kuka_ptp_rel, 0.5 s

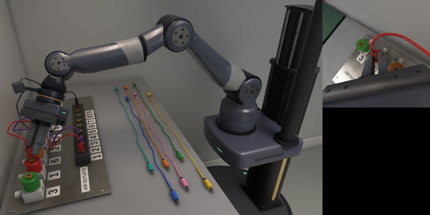R joints -5 57 38 32 58 -56, 774 162 98, 42 49 -77, 77 -64 1, 11. Torso joints 354. Base. Camera 625 751 498, -27 -84 -48, -95 31 0

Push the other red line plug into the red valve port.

PTP_REL {A1 0.01, A2 0.67, A3 1.64, A4 0.80, A5 -1.93, A6 -1.48}
GRIP(0.0)
